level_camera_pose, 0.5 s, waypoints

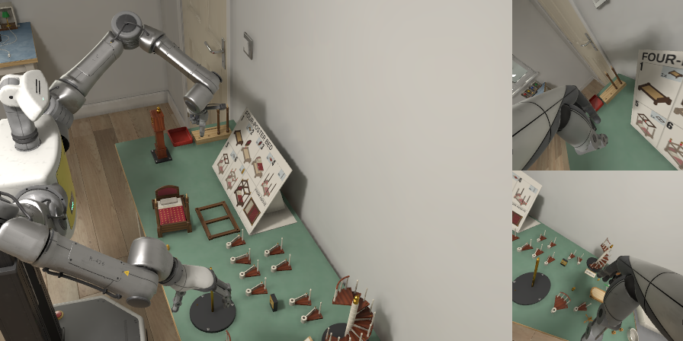R -111 1065 793, 0 100 0, 97 0 25, 104, tips 9 -10 133, 25 112 135, 7 113 135, -11 113 131. L -174 1126 1613, 0 100 0, 17 0 -99, 12, tips 15 -30 134, 16 -71 135, 7 -47 80, -11 -43 71. Base. Camera 1376, 2 63 77, 100 -3 0
R472766448500600500597500525104t500500500i500500500m500500500r500500500 L457782653500600500517500401012t500500500i500500500m500500500r500500500 B500500500

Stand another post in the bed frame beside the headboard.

L463788704501600500518500402012
